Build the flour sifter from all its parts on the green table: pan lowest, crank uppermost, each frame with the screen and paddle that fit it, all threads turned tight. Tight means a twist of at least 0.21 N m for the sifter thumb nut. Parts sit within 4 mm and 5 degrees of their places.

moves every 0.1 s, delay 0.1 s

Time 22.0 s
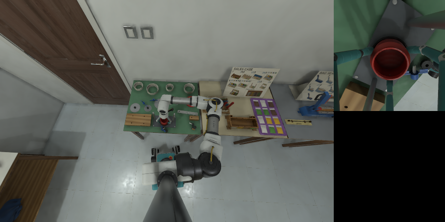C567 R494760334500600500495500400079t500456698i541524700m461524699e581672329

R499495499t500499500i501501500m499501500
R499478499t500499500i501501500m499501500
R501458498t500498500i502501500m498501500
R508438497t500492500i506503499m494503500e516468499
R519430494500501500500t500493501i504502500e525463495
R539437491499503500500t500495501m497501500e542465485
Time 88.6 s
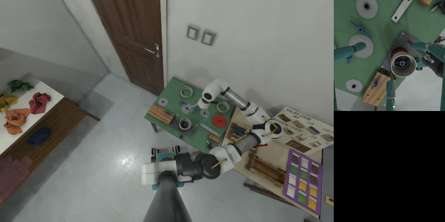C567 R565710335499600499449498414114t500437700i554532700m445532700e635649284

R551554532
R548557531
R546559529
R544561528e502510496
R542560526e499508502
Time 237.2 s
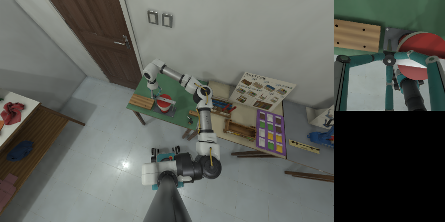C567 R475712374500600500576500435023t500483698i515509698m485509699e555647335

R499499498500508500500t500533486i457479477m541473476
R499499498500511500500t500534486m542472476
R499498498500512500500i455479476
R500498498500512500500m540471476
R500498499500512500500i454481476m539470476
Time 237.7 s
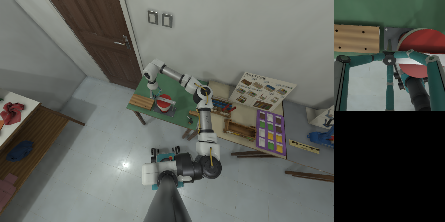C567 R475712374499600499568500427023t500483698i517507698m486511699e555647335

R500499499500512500500
R500499499500512500500i453482476m538469476
R500499498500510500500
R500498498500508500500i452483476m538468476
R499499499500498500500
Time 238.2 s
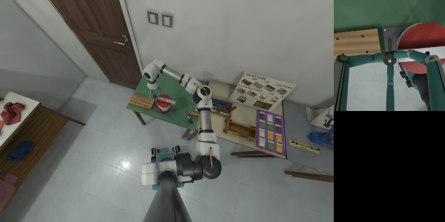C567 R475712374499600499557500418023t500483698i517507698m487511699e555647335

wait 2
Ri452484476m538467476
hold
Rt500524491i466486485m529478485
R499498498501501500500t500507498i489496497m509493497
R499498498501496499500t500499500i501500500m499500500
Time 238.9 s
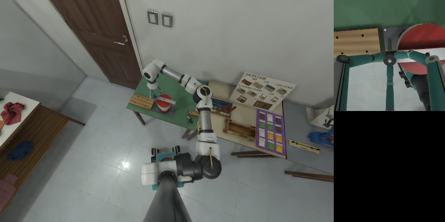C567 R474712374499600499559500419023t500483698i517508698m486510699e555647335

R500498498501475499500t500499500i501501500m499500500
R500498498501451499500t500499500i501501500m499501500
R500498499500433500500t500499500i501501500m499501500
R500498499500426500500t500497500i502501500m497502500
R500499499500424500500
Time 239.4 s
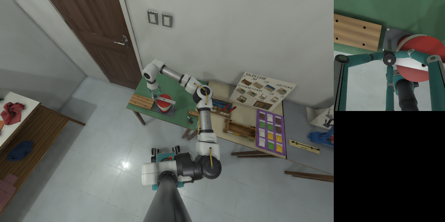C567 R475712374500600500587500450029t500479699i519510699m483512699e555646335

R500499498500428500500m497501500
R499499498500449500500t500499500i501501500m498500500
R499499498500472500500t500498500i501502500m498500500
R499499499t500498501
R499499499500497500500m499500500
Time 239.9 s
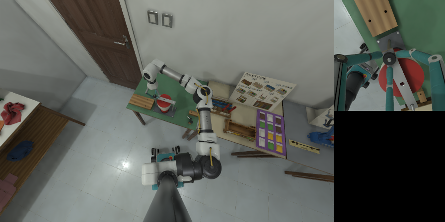C567 R475712374500600500595500532036t500476699i521511699m479513699e555647335

hold
hold
Rt500501500m500499500
Rt500505500i496498500m504497500
R499500499t500505500i492495500
R499500499500502500500t500505500i497498500m504498500
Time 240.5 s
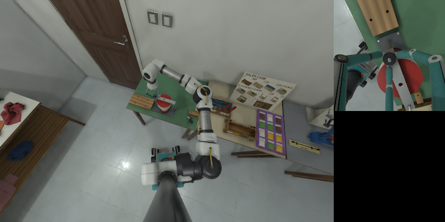C567 R475712374500600500594500534031t500478700i519511699m481511699e555647335

R499500499500505500500t500505500m504498500
R499500498500508500500t500501500i499500500m501500500
R499499499500511500500t500511496i484491495m514492495
R500500499500512500500t500522491i470483487m527483487
R500499499500513500500t500528488i463479482m534479483
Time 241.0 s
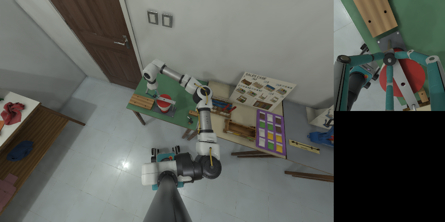C567 R475712374500600500597500526024t500482699i517509699m485510699e555647335

R500499499501512499500t500529488i462480481m534478482
R500499499501512499500t500532486i456478477m538474478
R499499499500512500500t500533486i454479476m538473478
R500498500500512500500m537472478
R500498500500512500500i453480476m536471478
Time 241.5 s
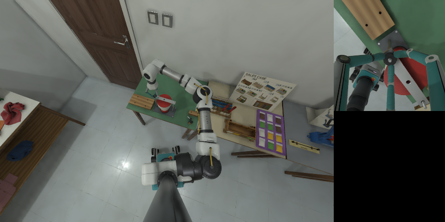C567 R475712374500600500600500510023t500483698i518507699m488512698e555647335

R500498500500512500500i453482476m535469478
R500498500500510500500
R500498500500508500500i451485476m533468478
Rm532467479
R499499499500499500500i450487476m531466479
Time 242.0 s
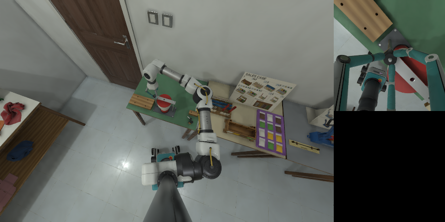C567 R475712374500600500600500497023t500483698i519505699m490513698e555647335

hold
Rt501532486i449488476m531465479
hold
Rt501532487i449488476m531464479
Rt501525491i464485484m527478486
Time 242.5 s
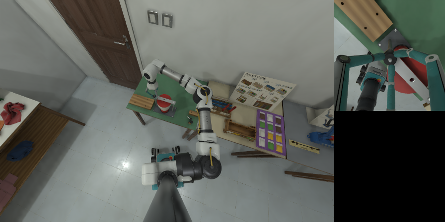C567 R475712374500600500600500499023t500483698i519506699m489512698e555647335

Rt500508497i486497496m508490496
R500498499t500499500i500500501m499500500
R500497499t500499500i500501500m499500500
Rt500499500i501501500m498500500
R499497499t500499500m498500500
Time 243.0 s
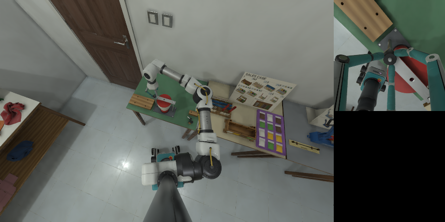C567 R475712374500600500600500499028t500480698i521506700m487514699e555647335

R500494498t500495500i503504500m493502500
R506482495500501500500t500490501i505506500m490503501
R516469490i504506500m491501501
R535463481500503500500t500496501
R553467473500504500500i500502500
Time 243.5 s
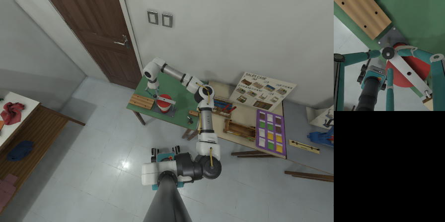C567 R478706372500600500600500497045t500470699i526513700m476515700e557645335

R566476466500505500500m499500500
R572484464500506500500m499500500
R574496462499507499500
R573507462499509499500
R571520463499509499500
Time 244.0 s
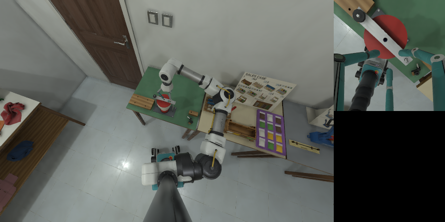C567 R504699360499600501599501490046t500470700i526515700m475515700e583642329

R568531465499509499500
R564541467499508499500
R559548468499508499500e558524458
R555554471499508499500e553523456
R552558472499507500500e550522453
